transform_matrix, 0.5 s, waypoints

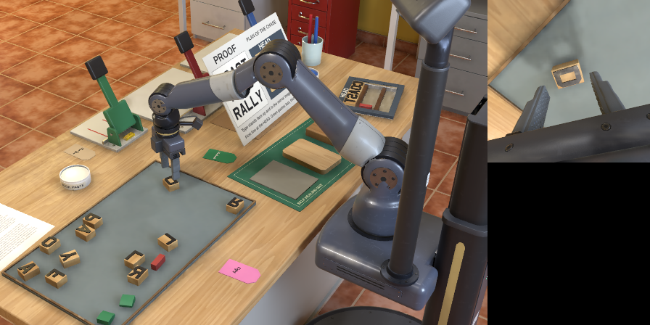R 630 148 70, 0 -1 -100, -91 41 -1, 55. Base. Camera -419 1343 1189, 46 -68 -57, -83 -56 0
matrix: -0.410 -0.912 0.002 0.630 -0.912 0.410 -0.008 0.148 0.006 -0.005 -1.000 0.070; gripper: 0.055
base: 0.000 0.000 0.000

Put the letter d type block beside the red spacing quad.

matrix: -0.411 -0.912 0.006 0.631 -0.912 0.411 -0.004 0.150 0.001 -0.007 -1.000 0.070
